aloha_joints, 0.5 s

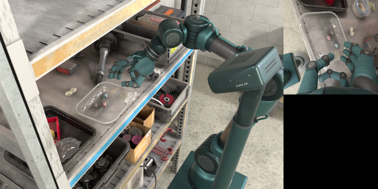R joints 10 -18 107 -51 51 51, 369 126 86, 49 41 -77, 87 -26 41, 21, tips 0 0 139, 35 43 147, 12 43 147, -12 36 147, -35 -22 101. Camera -109 738 688, 42 -64 -65, -84 -55 0
[0.179, -0.319, 1.866, -0.897, 0.897, 0.890, 0.17, 0.000, 0.000, 0.139, 0.035, 0.043, 0.147, 0.012, 0.043, 0.147, -0.012, 0.036, 0.147, -0.035, -0.022, 0.101]

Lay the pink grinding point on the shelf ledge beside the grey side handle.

[0.136, -0.191, 1.747, -1.071, 1.006, 0.721, 0.17, 0.000, 0.000, 0.139, 0.035, 0.043, 0.147, 0.012, 0.043, 0.147, -0.012, 0.036, 0.147, -0.035, -0.022, 0.098]
